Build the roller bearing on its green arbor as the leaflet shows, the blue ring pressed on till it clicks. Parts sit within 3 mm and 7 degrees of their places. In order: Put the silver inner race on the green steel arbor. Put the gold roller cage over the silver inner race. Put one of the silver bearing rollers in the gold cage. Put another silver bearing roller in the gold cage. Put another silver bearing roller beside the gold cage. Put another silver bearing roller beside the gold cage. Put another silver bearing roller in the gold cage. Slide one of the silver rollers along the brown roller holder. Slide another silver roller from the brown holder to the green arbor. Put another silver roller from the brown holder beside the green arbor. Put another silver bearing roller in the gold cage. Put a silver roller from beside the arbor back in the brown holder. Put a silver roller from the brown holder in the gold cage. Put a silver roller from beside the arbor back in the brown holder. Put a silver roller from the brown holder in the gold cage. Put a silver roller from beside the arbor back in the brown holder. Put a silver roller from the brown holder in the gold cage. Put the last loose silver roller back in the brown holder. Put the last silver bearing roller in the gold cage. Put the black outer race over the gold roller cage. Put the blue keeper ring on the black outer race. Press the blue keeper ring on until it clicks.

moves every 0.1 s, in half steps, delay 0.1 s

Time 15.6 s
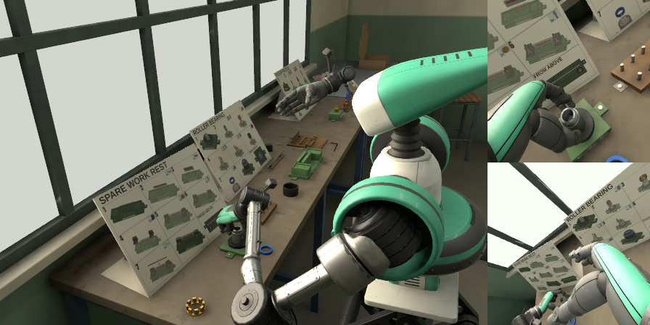C525 R536604579445525421428533561096t515488623i521606624m504606625r487607622l472604602e623649567 L487684515510598518577504436040t515481624i524425626m506426625r490459558l479460552e500658407

hold
Lr500500502l500500503
Lr500500502l501500502
L500494500r500500502
L500484500r500500502l501500502
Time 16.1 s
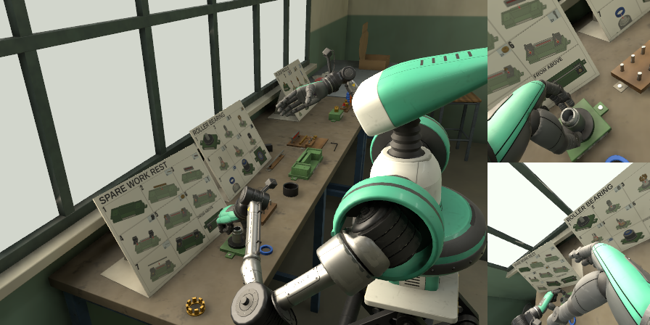C525 R536604579445525421428533561096t515488623i521606624m504606625r487607622l472604602e623649567 L487684515510598518577504436044t515483624i524423625m506424625r490460564l479461559e500658407

L500466500r500500502l500500501
L500448500
L500446500
L502458500
L500476500
